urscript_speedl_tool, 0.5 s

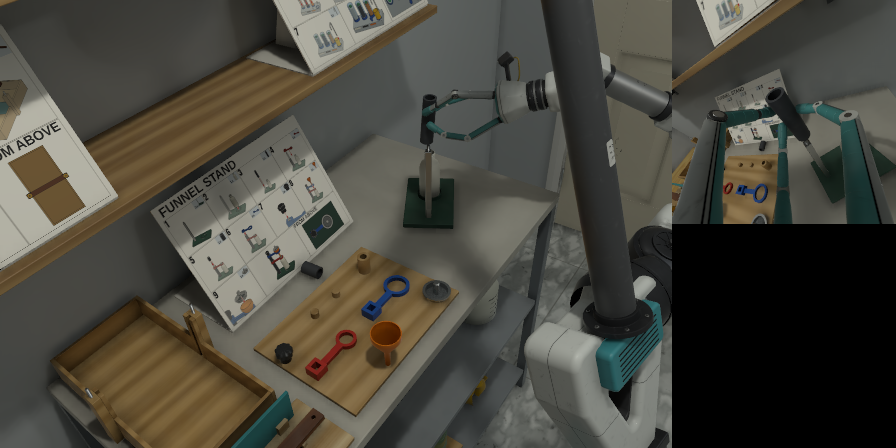R 137 631 1094, -91 30 30, 41 81 42, 28, tips 0 -19 198, 23 13 200, -14 6 198. Base. Camera 925, -6 64 77, 99 10 0

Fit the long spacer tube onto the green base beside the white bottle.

speedl(in_tool([-0.009, 0.010, 0.005, -0.11, -0.07, 0.00]), a=5)
rq_move(236)
set_thumb([0.000, 0.000, 0.000])
set_index([0.000, 0.000, 0.000])
set_middle([0.001, 0.002, 0.000])
set_base([0.000, 0.000, 0.000])
